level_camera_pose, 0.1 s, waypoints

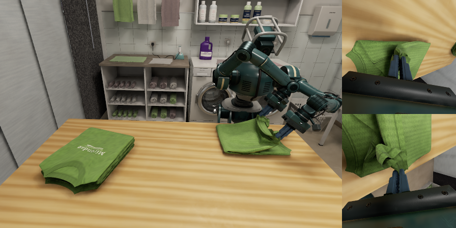R 528 515 990, -54 84 2, -84 -54 2, 4. L 522 516 776, -54 84 2, -84 -54 3, 6. Base. Camera 621, 1 46 89, 100 -2 0
R632629498446584502416446502004 L631629444446584502416446503006 B500500500

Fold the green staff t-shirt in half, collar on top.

R635635497438578502422438502001 L633635444442581502419442503007
